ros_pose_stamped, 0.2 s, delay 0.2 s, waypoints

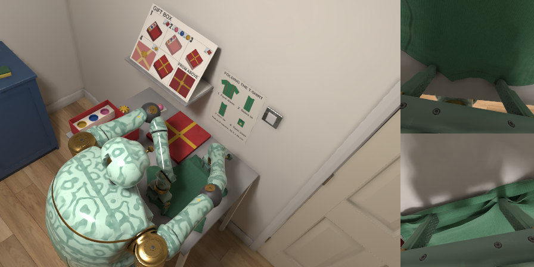R 615 0 797, 1 0 -100, -7 -100 0, 110. L 295 16 796, -20 -1 -98, 6 -100 0, 109. Base. Camera -83 -467 2097, 49 42 -77, 78 -60 16
right_pose: {position: {x: 0.6147, y: -0.0004, z: 0.7975}, orientation: {x: -0.999, y: 0.033, z: -0.004, w: 0.002}}
right_gripper: {position: 0.1100}
left_pose: {position: {x: 0.2947, y: 0.0162, z: 0.7958}, orientation: {x: 0.995, y: 0.028, z: -0.099, w: 0.004}}
left_gripper: {position: 0.1090}
base: {forward: 0.0000, left: 0.0000, turn_left: 0.000}

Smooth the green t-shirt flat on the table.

right_pose: {position: {x: 0.6154, y: -0.0002, z: 0.7959}, orientation: {x: -1.000, y: 0.028, z: -0.001, w: 0.002}}
left_pose: {position: {x: 0.2852, y: 0.0167, z: 0.7923}, orientation: {x: 0.994, y: 0.027, z: -0.102, w: 0.004}}
base: {forward: 0.0006, left: 0.0004, turn_left: -0.001}
